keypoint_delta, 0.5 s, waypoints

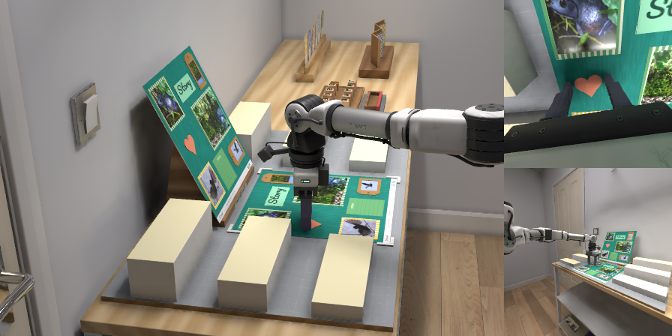R 90 716 1352, 0 100 0, 9 0 100, 53. Base. Camera 746, -1 41 91, 100 3 0

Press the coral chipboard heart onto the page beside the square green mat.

R501507499498499509498499495
